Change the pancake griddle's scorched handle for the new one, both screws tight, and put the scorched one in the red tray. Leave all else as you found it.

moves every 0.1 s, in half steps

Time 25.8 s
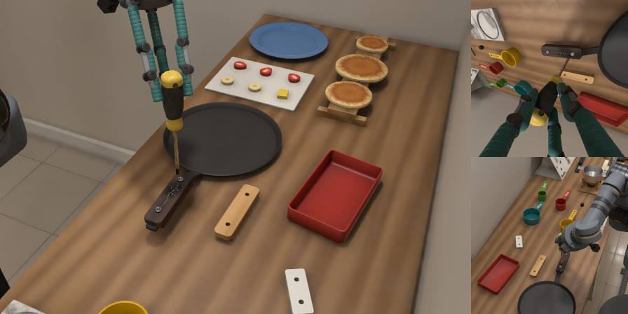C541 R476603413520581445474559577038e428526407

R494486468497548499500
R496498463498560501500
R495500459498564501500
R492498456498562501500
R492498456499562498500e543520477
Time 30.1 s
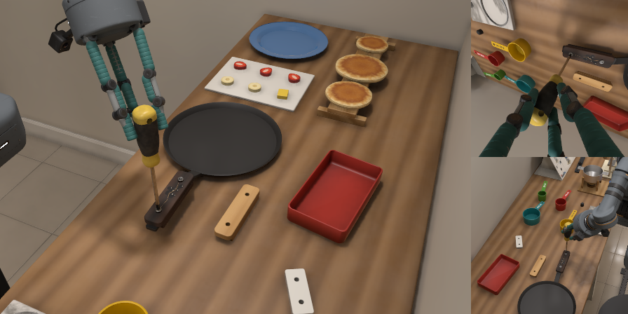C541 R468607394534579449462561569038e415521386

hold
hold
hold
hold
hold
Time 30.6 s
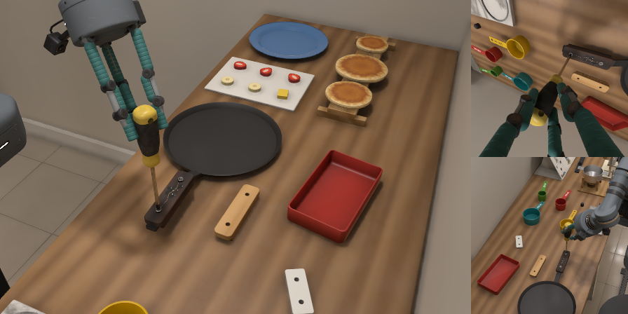C541 R468607394535579450460561568038e415521386

hold
hold
R502504499501512502500
R503502501501522502500
R503482501501518502500
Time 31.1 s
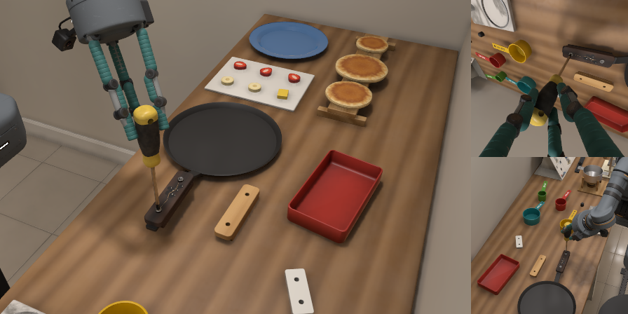C541 R468607394530579447466561572038e417521388

R497462499504508500500
R486460492521508494500
R477476485536512488500
R471498481551518487500
R469516480558520490500
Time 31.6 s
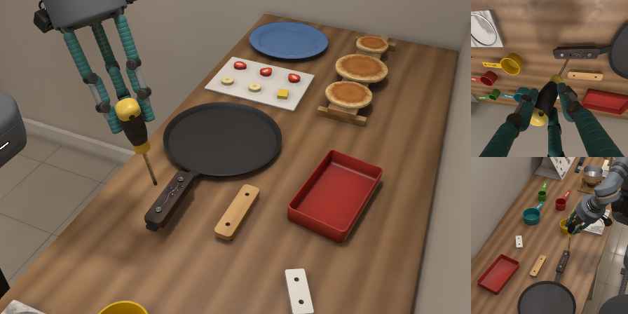C541 R463601391531590470479537590038e407519372

R466528479562522493500
R465532481564522494500
R466536483563522497500e404500436
R466540483558520499500e418494465
R470542484552518501500
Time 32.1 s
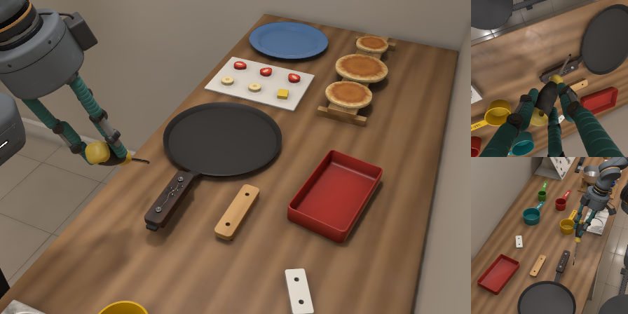C541 R453612386532593517499483599038e383519352

R480540486546516502500
R482540486540514504500
R478546483539514506500e514504497
R478550483539514506500e531516486
R477552485541512506500
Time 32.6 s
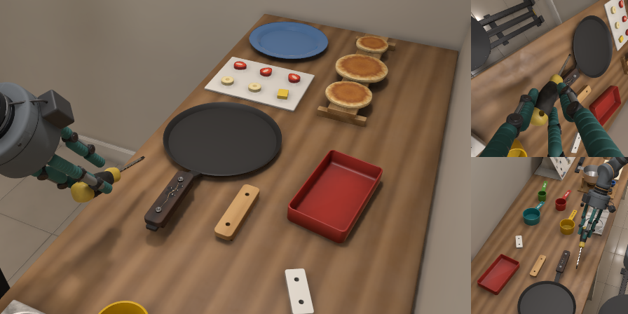C541 R447624383531583546514448584038e382520351

R479560485546514508500
R478576481549514511500
R480584482542512509500
R487584488524508506500
R492576497508504503500
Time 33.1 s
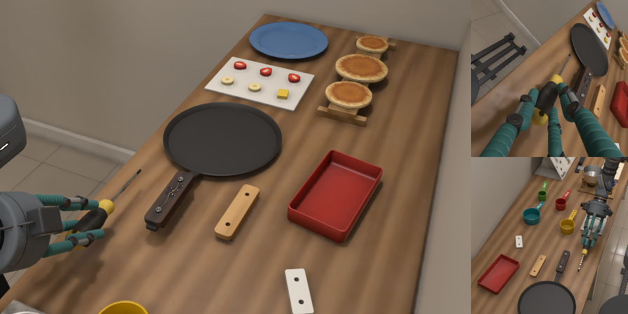C541 R443645379531565570526424559038e405537334

R497562503
R500546500
R499528498
R499514498
hold
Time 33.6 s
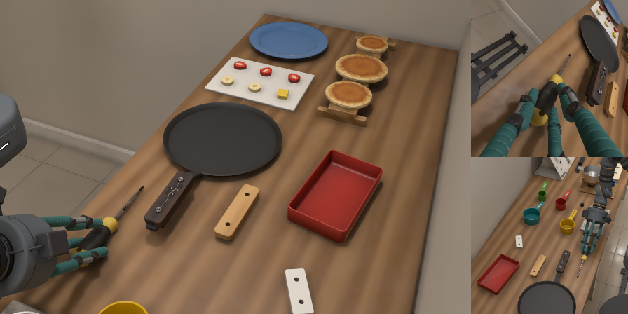C541 R442653379531565569526424560038e412546331

hold
hold
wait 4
R500502500500500500512
hold
hold
